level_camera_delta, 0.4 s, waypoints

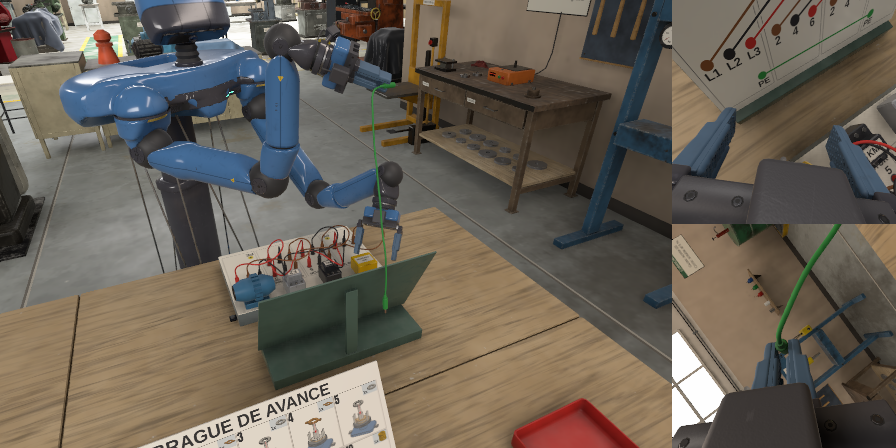R 97 212 938, 93 36 0, -34 88 34, 11. L 95 679 973, -20 79 -58, -94 0 33, 94. Base. Camera 846, -1 51 86, 100 2 0

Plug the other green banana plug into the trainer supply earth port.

R500451500500500500489 L500451500 B500500500
